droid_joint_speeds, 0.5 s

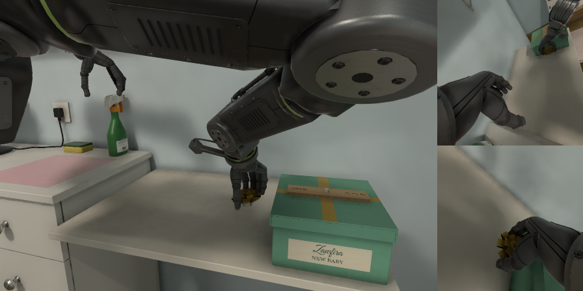R joints 65 76 -95 124 32 -48 66, 443 -275 79, -1 2 -100, 99 11 -1, 51, tips 13 8 105, 18 73 105, 3 71 106, -11 67 102, -23 69 92. L joints 110 51 -92 140 77 -67 57, 383 73 312, 0 0 -100, -80 61 0, 59, tips 12 -3 105, 18 -75 106, 3 -75 105, -11 -76 103, -23 -77 91. Torso joints 734. Base. Camera -58 -512 326, 84 50 -22, 50 -86 -2

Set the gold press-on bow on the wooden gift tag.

[0.22, 0.17, 0.13, 0.06, 0.62, 0.01, -0.56, 0.55, 0.000, 0.000, 0.000, 0.000, 0.000, 0.000, 0.000, 0.000, 0.000, 0.000, 0.000, 0.000, 0.000, 0.000, 0.000, 0.00, 0.00, 0.00, 0.00, 0.00, 0.00, 0.00, 0.26, 0.000, 0.000, 0.000, 0.000, 0.000, 0.000, 0.000, 0.000, 0.000, 0.000, 0.000, 0.000, 0.000, 0.000, 0.000, 0.000, 0.000, 0.000, 0.000]
